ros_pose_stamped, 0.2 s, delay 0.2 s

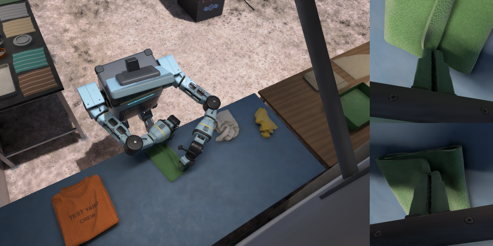R 307 49 838, 5 -44 -89, -12 89 -45, 3. L 537 74 840, 6 -44 -90, -12 89 -44, 3. Base. Camera 1041 -324 2323, -45 34 -83, 52 85 6
right_pose: {position: {x: 0.3072, y: 0.0491, z: 0.8384}, orientation: {x: -0.064, y: 0.971, z: -0.229, w: 0.011}}
right_gripper: {position: 0.0028}
left_pose: {position: {x: 0.5366, y: 0.0736, z: 0.8399}, orientation: {x: -0.067, y: 0.972, z: -0.225, w: 0.018}}
left_gripper: {position: 0.0033}
base: {forward: 0.0000, left: 0.0000, turn_left: 0.000}

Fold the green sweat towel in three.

right_pose: {position: {x: 0.3060, y: 0.0529, z: 0.8399}, orientation: {x: -0.062, y: 0.948, z: -0.311, w: 0.017}}
right_gripper: {position: 0.0000}
left_pose: {position: {x: 0.5356, y: 0.0795, z: 0.8411}, orientation: {x: -0.066, y: 0.949, z: -0.308, w: 0.023}}
left_gripper: {position: 0.0000}
base: {forward: 0.0000, left: -0.0001, turn_left: 0.000}
